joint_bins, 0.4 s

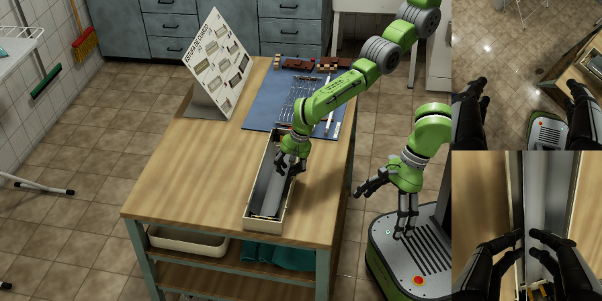R joints -23 13 44 29 15 -91 80, 603 -31 62, 23 -12 -97, 85 -46 26, 7, tips 18 -11 146, 18 12 146, -18 11 146, -18 -11 146. L joints 30 -21 72 75 53 -125 120, 505 400 273, 43 8 -90, 21 -98 1, 126, tips 18 74 147, 18 -74 147, -18 -74 147, -18 74 147. Torso joints 781. Base. Camera 973 1167 1246, -11 -75 -65, -97 23 -10

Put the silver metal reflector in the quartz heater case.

128 125 136 130 132 120 130 41 128 127 128 128 128 128 128 128 128 128 125 128 128 128 128 128 128 128 128 255 128 128 128 128 128 128 128 128 128 128 128 128 128 128 128 128
